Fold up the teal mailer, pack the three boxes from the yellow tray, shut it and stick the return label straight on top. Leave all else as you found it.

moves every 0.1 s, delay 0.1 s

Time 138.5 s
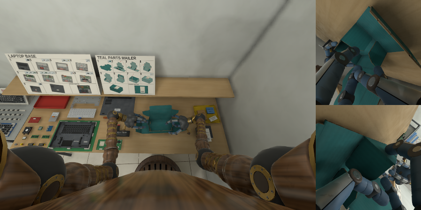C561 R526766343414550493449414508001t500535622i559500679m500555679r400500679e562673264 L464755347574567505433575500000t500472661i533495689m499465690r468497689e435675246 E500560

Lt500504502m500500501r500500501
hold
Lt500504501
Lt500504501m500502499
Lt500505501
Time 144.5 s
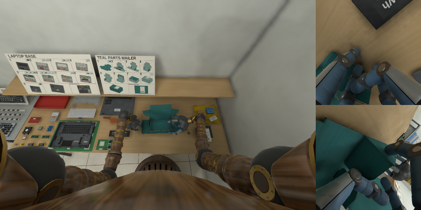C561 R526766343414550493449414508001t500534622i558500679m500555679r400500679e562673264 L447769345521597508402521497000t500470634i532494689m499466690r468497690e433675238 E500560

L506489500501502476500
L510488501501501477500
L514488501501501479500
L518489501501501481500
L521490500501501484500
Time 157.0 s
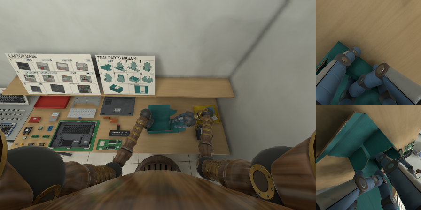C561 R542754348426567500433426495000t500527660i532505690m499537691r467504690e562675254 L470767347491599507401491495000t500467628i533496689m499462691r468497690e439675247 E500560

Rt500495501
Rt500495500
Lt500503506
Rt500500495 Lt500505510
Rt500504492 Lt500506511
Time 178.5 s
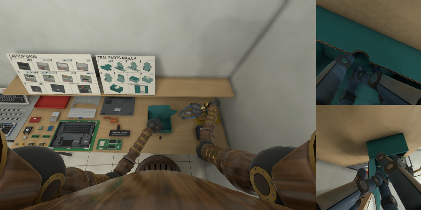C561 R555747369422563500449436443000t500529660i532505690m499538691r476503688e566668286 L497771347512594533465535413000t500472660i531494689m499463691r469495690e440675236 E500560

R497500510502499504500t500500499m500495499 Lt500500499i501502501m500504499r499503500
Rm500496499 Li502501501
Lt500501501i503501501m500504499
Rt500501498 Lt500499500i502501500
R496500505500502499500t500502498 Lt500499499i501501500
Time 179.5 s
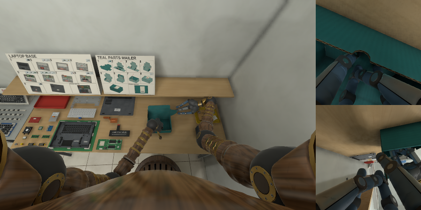C561 R546746377418557503452434443000t500528659i532505690m499537691r476503688e564667287 L497770346512594533465535413000t500473661i530495689m499465690r468496689e440675236 E500560

R501500479496500500500t500502498 Lr501503500
R502502475494504500500 Li505501501
R500504471493506499500
R497506470492507499500
R494506470488511500500t500501498
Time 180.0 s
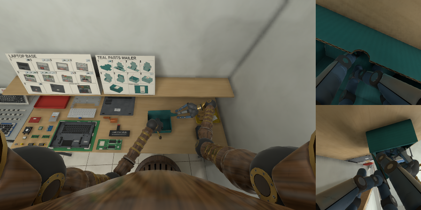C561 R546748364419559502447429453000t500528659i532505690m497534690r476503688e562672272 L496770346513594533465535413000t500473661i531495689m499465690r469496689e440675236 E500560

R491505471483516500500m503498499 Li505501501r500503501
R487502475480520500500m504498499
R483501480478522501500m504498499 Li505501501r499503501
R482500485479521502500t500501500m504501500 Li506501501r495503501
R485500490483519503500t500501499m503502501 Lr498503500
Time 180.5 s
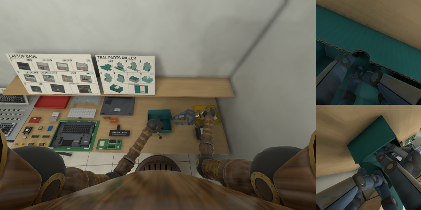C561 R538749351422562509439421506000t500527659i532505690m499533689r476503688e562675251 L497770347512594533465535413000t500473661i531495689m499465690r470496690e440675236 E500560

R487499493485517503500t500501500 Lr497503500
R488498494486516504500t500501499m502501501 Li505501501
R488497495487516505500t500500499m502497500
R488497496487517506500t500501499 Li504501501r495504501
R486496498486517506500t500500499m502495499 Li503501501
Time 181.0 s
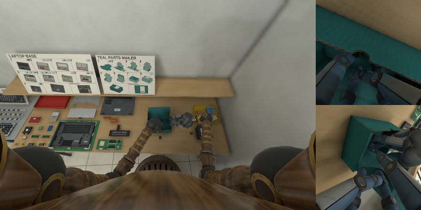C561 R532748348422559518453424546000t500527660i532505690m499534690r476503688e563675239 L497771347514594533465535413000t500473661i531495688m499465690r471496689e440675236 E500560

R486496498486517505500t500502498 Lr494504501
R486496499486517505500t500501499 Lr493504500
R486497500487517506500t500502498m502496499
R486497501488517507500t500501499 Li504501502r493505500
R486497502489516507500t500501498 Lr493505499
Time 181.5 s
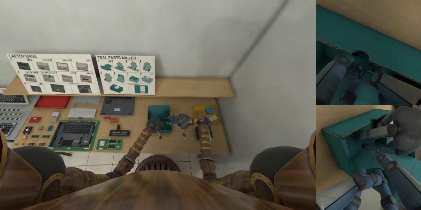C561 R525746348423558527478436574000t500526660i532505690m500533690r476503688e563675230 L497771347513594533465535413000t500473661i531494689m499465690r469495689e440675236 E500560

R487497503489516507500t500500499m501497499 Li507502502r496505499
R487498503489516507500t500501498 Li505502501
R487498504490516507500t500500499m501498499 Li510502502r497506500
R488498505491515507500t500501499m501497499 Li509502502r498506501
R488498508492514507500t500501500m501496498
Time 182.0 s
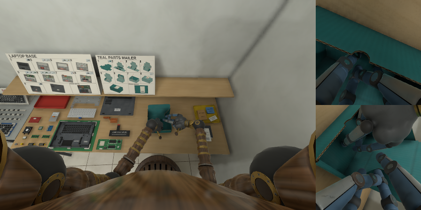C561 R518744350426555539511453588000t500526659i532505690m500531689r476503688e562674224 L497771347514593532465535413000t500473661i528494689m499465690r466496687e440675236 E500560

R488498511492514507500t500501499m501496498 Li510502502r499506502
R490499514494510505500t500500499 Li510502502r499506502
R495500515497504502500m501499500 Li511502502
R498501512t500499500m501501500 Li511502502r499507502
Rt500501499 Lr499507501
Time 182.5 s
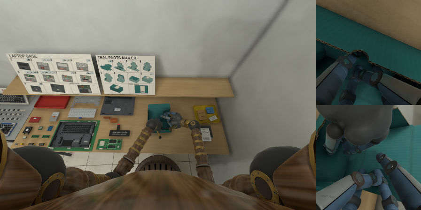C561 R514744357428553545529464589000t500525659i532505690m500529688r476503688e561674227 L497771347514593533465536413000t500473661i530494689m499465690r468496688e440675236 E500560

Rt500500501m500501500 Li511502502r500507501
Rt500501500 Lr500507501
R506501488503499496500t500499500m500499500
R516502465507497489500t500499500m500498500 Lr498507501
R520503454509494483500m500496499 Li510502502r495507502
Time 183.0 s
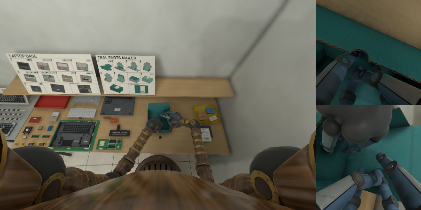C561 R516744353431555546526460588000t500525659i532505690m500530688r476503688e562672218 L497770347513593533465536413000t500473661i532495690m499465690r471496689e440675236 E500560

R517502459509492482500t500501500m500494499 Lr494506502
R511503470508492483500t500500501m500498500
R507503479505493485500t500501500m500504500
R503502488503494489500 Li511502502r493507501
Rm500504500 Lr492507501
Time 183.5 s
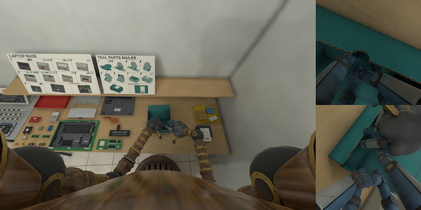C560 R523746335444568546499444583000t500525659i532505690m499531688r476503688e565667203 L497771347513593533465536414000t500473661i531495689m499465690r471496690e440675237 E500560

R500501500m500504501
Rt500501500m499500500 Li512502503r491507502
hold
Rt500502499m500497500 Li513502503r490507502
R500501501t500502499 Li514502502r489508501
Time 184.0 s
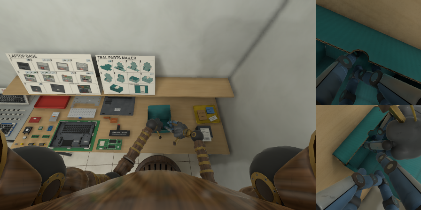C561 R524746334444569546497443582000t500527659i532505690m499533688r476503688e565667203 L497771347513593533465536414000t500473661i530495690m499465690r471496689e440675237 E500560

R500502502t500502499m500497500 Li514502502
Rm500499500 Li516502502r488508501
Rm500498500 Li515502502r487508501
Rt500501500 Li515502502r486508501
Rm500497500 Li516502502
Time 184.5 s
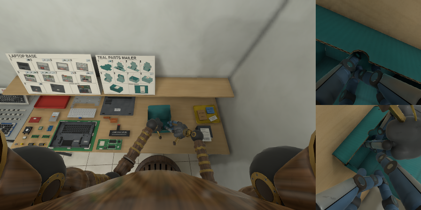C561 R524746334444569546497443582000t500528659i532505690m499534689r476503688e565667203 L497771347513593533465536414000t500473661i530494690m499465690r472496689e440675236 E500560

R503500500500499498500m500496499 Lr486508501
R519496498501490493500m500495499 Li515503502r487508500
R537492495503480488500m500499500 L499510497i516503502r488508500
R550490494504473483500t500500499m500499500 L499498495i516503501r489508501
R555489494503469480500 L499482493i517503501
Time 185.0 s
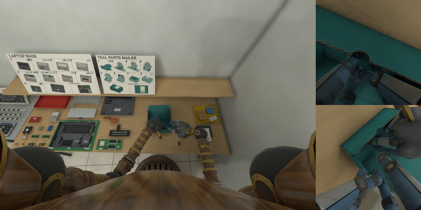C561 R538744331447577535466443575000t500528660i532505690m499535690r476503688e570668205 L497770346513594532465535413000t500473661i536496691m499465690r462500688e440675235 E500560

R549489497503468480500m500499500 L498463490t500498498i510500501r494504502
R539492499503469481500t500501499 L496451487i500498500r505495501
R527495501502472482500m500499500 L493453483i489498498r508493501
R517498504501474484500t500502499 L489460481500501500500
R512499506501475484500 L482473481499506501500r506497500
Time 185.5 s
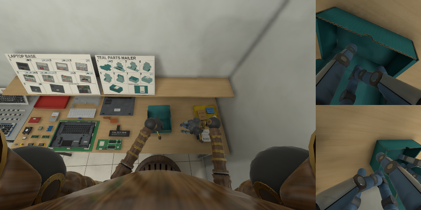C561 R557741330460590515420458542000t500527660i532505690m499536690r476503688e576671218 L494750339513594532465535413000t500473660i538495691m499465690r462498690e437674223 E500560

R510500506501476484500m500498500 L473485480498511503500r505499499
R509500506501478486500 L464491479497518504500
R506499505501480487500 L458493479497524504500
R504499502500484489500t500501499m500496499 L456495481497527505500
R502499501500488492500m500495499 L455496485496528505500
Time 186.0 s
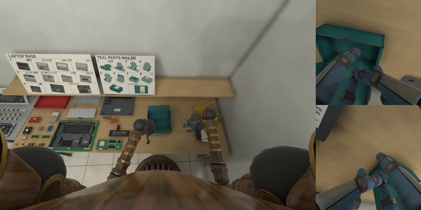C561 R564741333481598504402480503000t500528660i532505690m499537691r476503688e576673226 L477742328517596523437529428000t500473660i532495689m499465690r468497689e432671212 E500560

R501500501500493495500 L455497491496528505500
R500500500 L455497497497528505500t500499499
Rt500501499 L454498502498529506500
Rm500497499 L454498504498529506500
L459498506498526505500
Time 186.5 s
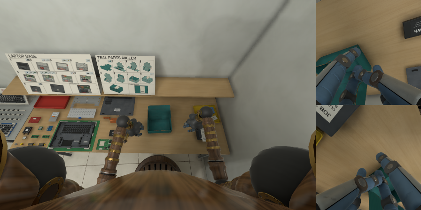C561 R565741333486599502401486494000t500527660i532505690m499536690r476503688e577673228 L450741325516598508404517477000t500473661i532495689m499465690r468497689e428672216 E500560

L467498507499521504500
Rm500498500 L481499503499511502500
hold
Rm500498500 L500500499500500501500
Rm500496499
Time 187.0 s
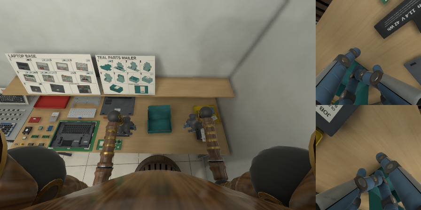C561 R565741333486599502401486494000t500527660i532505690m499537691r476503688e577673227 L441741327514599504401515496000t500473661i532495689m499465690r468497689e428673220 E500560

hold
hold
Rt500500499m500497499 L499499499
R500499498
Rt500501499m500498500
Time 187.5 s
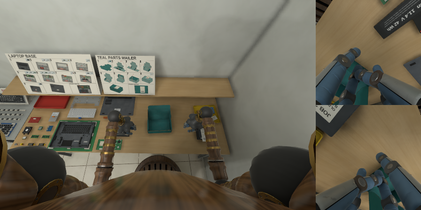C561 R565741333486599502401486494000t500527660i532505690m499535690r476503688e577673227 L441740327514599504401514496000t500473661i532495689m499465690r468497689e428673220 E500560

Rm500499500
hold
Rm500497499
Rt500495505i506500501m500501500r491500502
Rt500464522i531499502m500521501r452499504
Rt500425530i578497491m501545499r411498491
Rt500393520i598496474m501558494r394497474
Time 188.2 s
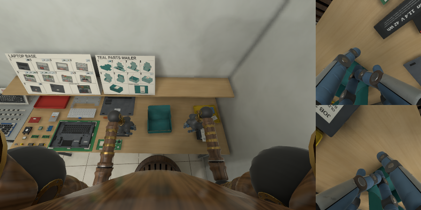C561 R565741333486599502401486494017t500508674i548504692m499545691r454503692e577673227 L441740327514599504401514496000t500473661i532495689m499465690r468497689e428673220 E500560

Rt500404501i584496466m501552490r417498466
Rm500536489
Rm500521492
Rt500486494i508500493r493499494
Ri504500496m500504498
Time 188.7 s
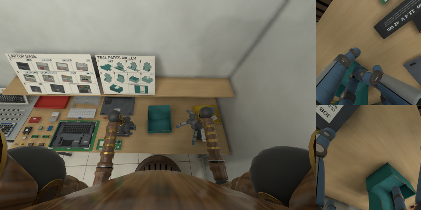C561 R565741333486599502401486494192t500396682i643500660m500608680r355500659e577673227 L440740327514599504401514496000t500473661i532495689m499465690r468497689e428673220 E500560

Rt500495497m500499499r496500496
Rt500520506m500498500r510500508
Rt500520506m500497500r511500509
Rt500520505m500496500r511500509
Rt500510502m500496501r511500508
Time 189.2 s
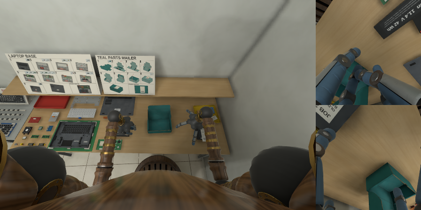C561 R565741333486599502401486494175t500411685i642500661m500606679r363500665e577673227 L440740327514599504401514496000t500473661i532495689m499465690r468497689e428673220 E500560

Rt500507501m500495501r512500508
Rt500506500m500495500r512500507
Rt500505500m500496500r512500507
Rt500505500m500496500r512500506
Rt500505499m500495500r513500506
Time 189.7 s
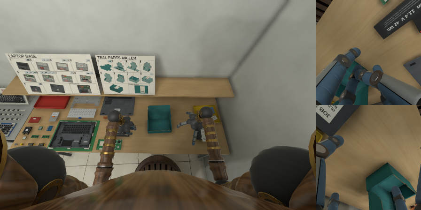C561 R565741333486599502401486494159t500420686i642500661m500599680r378500675e577673227 L440740327514599504401514496000t500473661i532495689m499465690r468497689e428673220 E500560

Rt500505499r513500506
Rt500505499m500495500r513500505
Rt500506499m500495500r513500505
Rt500506499m500495500r513500504 Lt500505504i504500501m500498500r496500501
Rt500506499m500495500r513500504 Lt500535521i523502502m500478501r476501502
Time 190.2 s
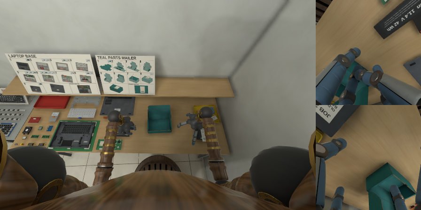C561 R565741333486599502401486494142t500430684i642500661m500591680r399500684e577673227 L440740327514599504401514496000t500474661i533495690m499464690r467497689e428673220 E500560

Rt500507498m500496499r513500503 Lt500574530i547503499m501450498r457502500
Rt500507498m500496500r514500503 Lt500606520i559505494m501438493r436503493
Rt500507497m500496499r514500502 Lt500604498i553504490m501445488r442502488
Rt500505498r514500502 Li538502489m500466489r462501489
Rt500505498r514500501 Lt500530490i521501492r481501493
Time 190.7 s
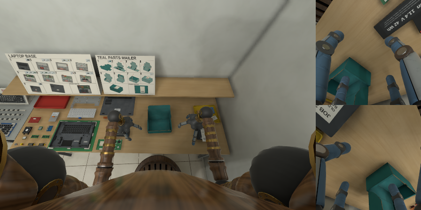C561 R565741333486599502401486494126t500440681i642500661m500585679r418500687e577673227 L440740327514599504401514496172t500593686i595500685m500401684r402500684e428673220 E500560

Rt500505498r514500501 Lt500508496
Rt500505498r514500500 Li504500498m500498499
R499501501500505499500t500505498r514500500 Lt500494499i497500499m500504499r504500499
R497505505500514496500t500504498r514500499 Lt500491500m500505500
R497509510500523494500t500502499r513500499 Lt500494500i495500500
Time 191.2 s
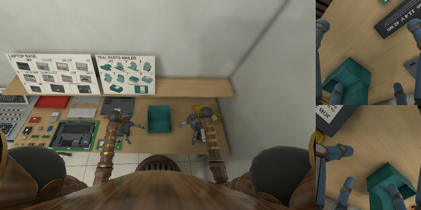C561 R564742334489599503401489505117t500448678i642500661m500584679r440500688e576673228 L440740327514599504401514496190t500604679i606500679m500394679r395500679e428673220 E500560

R499511515500529493500r513500498 Lt500497500i495500500m500505500r504500500
R503511517500532493500t500498500r513500498 Li495500500r505500500
R507510518499532495500t500498501r513500497 Lt500499500i495500500m500504500r505500500
R513509520499531497500t500498501r513500497 Lt500498500i496500500m500504500r504500500
R520506522500530498500t500498501r513500496 Lt500497500i496500500m500504500r504500500
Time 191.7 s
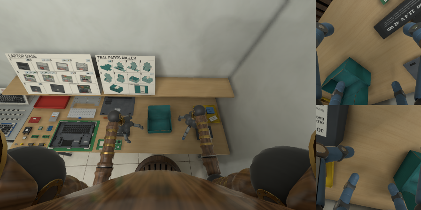C561 R567748343501600504417498555118t500447678i642500661m500584679r458500685e568675237 L441740327514599504401514496181t500601679i599500679m500400679r401500679e428673220 E500560

R529504525500529499500r513500496 Lt500497500i496500500m500504500r504500500
R537503528500529500500r512500496 Lt500497500i496500500m500504500r504500500
R540504531500528500500r512500495 Lt500497500i496500500m500504500r504500500
R542505531500525500500r512500495 Lt500497500i496500500m500504500r504500500
R544507528500522500500r512500494 Lt500497500i495500500m500504500r505500500
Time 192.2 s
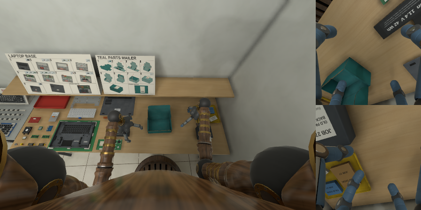C561 R586751359503600502459500591120t500445679i642500661m500584679r476500679e559674259 L441740327514599504401514496169t500595679i593500679m500406679r406500679e428673220 E500560

R545512524501519500500r511500494 Lt500497500i495500500m500504500r505500500
R544516521501516500500r511500494 Lt500497500i495500500m500504500r505500500
R541518516500513500500r511500493e500487543 Lt500497500i495500500m500504500r505500500
R529513510501508499500r511500493 Lt500496500i495500500m500504500r505500500
R512505504501503499500r510500493 Lt500496500i495500500m500504500r505500500
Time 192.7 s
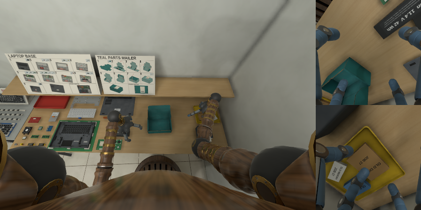C561 R610760371501600500491500600120t500445679i642500661m500584679r495500669e558668282 L440740327514599504401514496158t500590679i585500679m500412679r414500679e427673219 E500560

R502500499r510500492 Lt500496500i495500500m500504500r505500500
Rr510500492 Lt500496500i495500500m500504500r505500500
Rr509500492 Lt500496500i495500500m500504500r505500500
Rr509500491 Lt500496500i495500500m500505500r505500500
Rr509500491 Lt500496500i495500500m500505500r505500500
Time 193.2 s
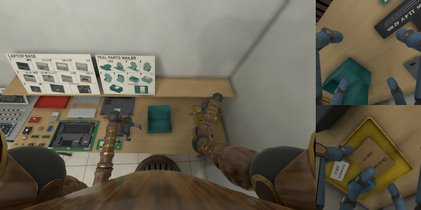C561 R610760372501600501492499600120t500445679i642500661m500584679r509500657e559668282 L441740327514599504401514496146t500584679i578500679m500418679r421500679e428673220 E500560

Rr508500491 Lt500496500i495500500m500505500r505500500
Rr508500491 Lt500496500i495500500m500505500r505500500
Rr508500490 Lt500496500i495500500m500505500r505500500
Rr507500490 Lt500496500i495500500m500505500r505500500
Rr507500490 Lt500496500i495500500m500505500r505500500
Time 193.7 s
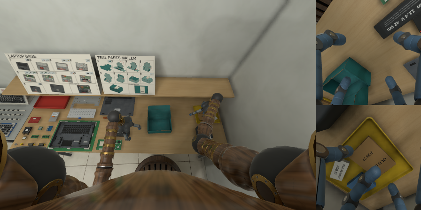C561 R610760371501600501491499600120t500445679i642500661m500584679r521500643e558669282 L440740327514599504401514496133t500578679i571500679m500425679r428500679e428673220 E500560

Rr506500490 Lt500496500i495500500m500505500r505500500
Rr504500492 Lt500495500i495500500m500505500r505500500
Rr502500494 Lt500495500i495500500m500505500r505500500
Rr501500495 Lt500495500i495500500m500505500r505500500
Rr501500495 Lt500495500i495500500m500505500r505500500
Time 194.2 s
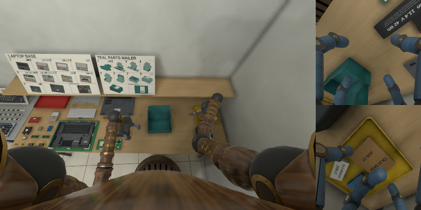C561 R610760371501600501491499600120t500445679i642500661m500584679r527500632e558668282 L440740327514599504401514496120t500571679i565500679m500432679r435500679e428673220 E500560

Rr501500495 Lt500495500i495500500m500505500r505500500
Rr500500496 Lt500495500i495500500m500505500r505500500
Rr500500496 Lt500495500i495500500m500505500r505500500
Rr500500496 Lt500495500i495500500m500505500r505500500
Rr500500496 Lt500495500i495500500m500505500r505500500
